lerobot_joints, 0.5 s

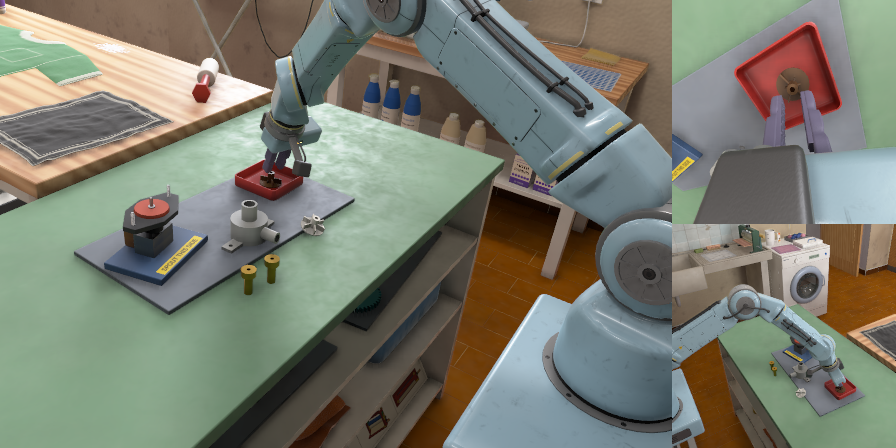R joints 8 58 -14 80 21 28 -29, 714 -195 57, 35 -10 -93, -28 -96 0, 17. Torso joints 479. Base. Camera 72 658 586, 43 -74 -52, -84 -54 9
{"j1.pos": 8.5, "j2.pos": 57.6, "j3.pos": -14.4, "j4.pos": 79.6, "j5.pos": 21.3, "j6.pos": 28.1, "j7.pos": -28.9, "grip.pos": 24, "t1.pos": 479.0, "forward.pos": 0.0, "left.pos": 0.0, "turn_left.pos": 0.0}

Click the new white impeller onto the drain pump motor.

{"j1.pos": 13.7, "j2.pos": 46.5, "j3.pos": -3.8, "j4.pos": 102.6, "j5.pos": 22.3, "j6.pos": 15.3, "j7.pos": -37.6, "grip.pos": 24, "t1.pos": 478.9, "forward.pos": 0.1, "left.pos": -0.2, "turn_left.pos": 0.0}
